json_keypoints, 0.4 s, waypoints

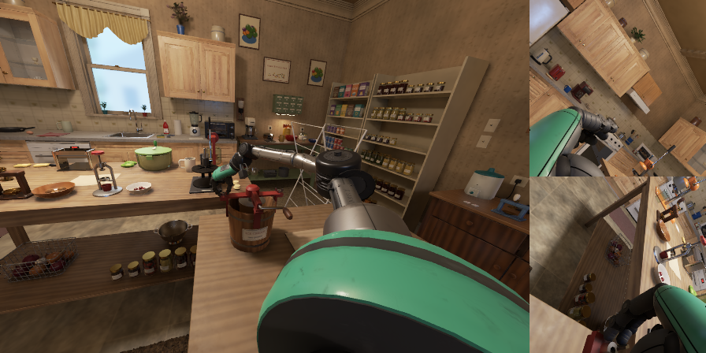R 545 -581 1057, 19 -26 -95, 83 56 1, 18, tips 14 29 125, 24 59 125, 6 64 126, -10 40 66, -21 39 59. L 529 255 1245, 83 -54 9, -51 -82 -25, 96, tips 15 12 123, 21 -106 124, 4 -106 125, -13 -107 122, -28 -104 102. Base. Head -60 18. Camera 79 -81 1387, 45 -82 -35, -86 -50 7
{"right": {"points": [522.3, -549.8, 1170.5, 529.3, -592.1, 1056.8, 560.3, -570.8, 1057.1], "thumb": [13.6, 29.3, 125.2], "index": [23.9, 59.4, 125.3], "middle": [6.1, 64.5, 126.2], "ring": [-9.9, 40.5, 65.9], "little": [-21.0, 39.1, 59.3]}, "left": {"points": [429.3, 320.5, 1233.9, 499.9, 207.6, 1230.2, 558.9, 303.1, 1259.4], "thumb": [15.1, 12.0, 123.1], "index": [21.1, -105.7, 124.2], "middle": [4.0, -106.3, 125.3], "ring": [-12.5, -106.9, 121.6], "little": [-28.1, -104.4, 102.2]}, "base": [0.0, 0.0, 0.000], "head": [-1.048, 0.320]}

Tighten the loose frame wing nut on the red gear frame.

{"right": {"points": [548.3, -574.5, 1175.7, 538.4, -578.9, 1055.7, 557.8, -583.7, 1056.0], "thumb": [16.3, 37.7, 122.3], "index": [23.3, 52.7, 123.9], "middle": [6.3, 57.7, 123.6], "ring": [-9.9, 40.5, 61.9], "little": [-20.1, 39.1, 55.9]}, "left": {"points": [429.4, 320.3, 1234.0, 500.0, 207.4, 1230.1, 559.1, 302.9, 1259.2]}, "head": [-1.046, 0.320]}
